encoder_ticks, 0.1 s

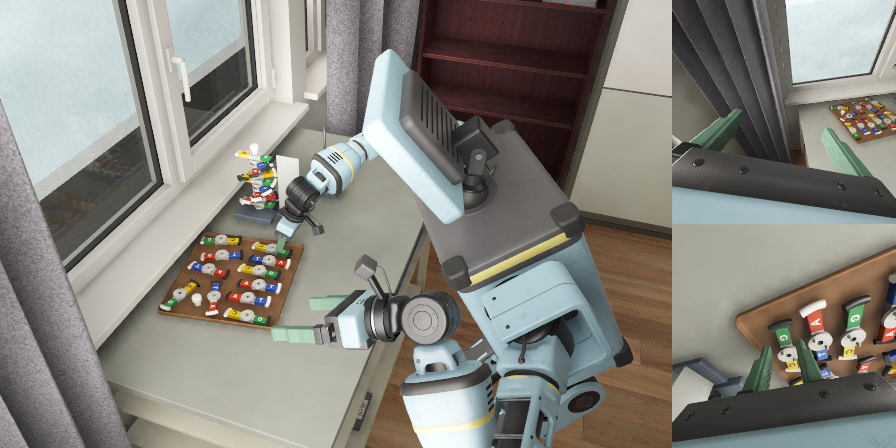R joints 77 77 -68 111 -125 67 -112, 475 -461 44, 30 -16 -94, 47 88 0, 32. L joints 87 60 -10 139 -109 80 15, 467 248 474, 84 -42 -33, -52 -78 -34, 110. Torso joints 376. Base. Camera 494 882 1140, -10 -79 -61, -99 13 0
2921,2922,1278,3309,630,2811,777,32,3033,2731,1929,3624,810,2959,2215,110,376,0,0,2048

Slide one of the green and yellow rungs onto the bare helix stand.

2907,2912,1272,3293,615,2786,778,32,3033,2731,1929,3624,810,2959,2215,110,376,0,0,2048
